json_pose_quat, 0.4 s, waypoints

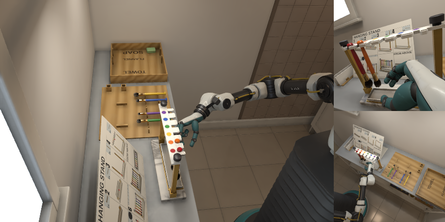R 513 -309 133, 31 78 -55, 95 -24 20, 25, tips 15 27 124, 24 67 125, 6 67 125, -10 40 66, -21 39 60. Base. Camera 888 374 1016, -28 -68 -68, -94 33 6
{"arm": {"position": [0.513, -0.309, 0.133], "rotation": [0.217, -0.662, -0.579, -0.424], "gripper": 0.025, "thumb": [0.015, 0.027, 0.124], "index": [0.024, 0.067, 0.125], "middle": [0.006, 0.067, 0.125], "ring": [-0.010, 0.040, 0.066], "little": [-0.021, 0.039, 0.060]}, "base": [0.000, 0.000, 0.000]}

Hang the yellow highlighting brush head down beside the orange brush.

{"arm": {"position": [0.487, -0.354, 0.121], "rotation": [0.168, -0.553, -0.759, -0.301]}}
